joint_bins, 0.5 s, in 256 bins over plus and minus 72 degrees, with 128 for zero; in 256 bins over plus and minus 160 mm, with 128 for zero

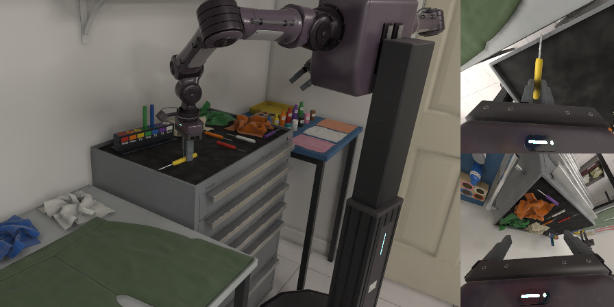R joints 66 94 -85 132 -31 10 64, 404 -188 1159, 35 66 -67, -88 47 0, 110. L joints 6 96 -37 114 -59 -6 5, 316 430 1017, 0 -3 -100, 97 -25 1, 13. Torso joints 929. Base. Camera -652 1168 1545, 67 -64 -39, -67 -74 7

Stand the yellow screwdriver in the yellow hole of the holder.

128 128 128 128 128 128 128 255 132 132 125 124 135 145 160 0 128 128 128 128
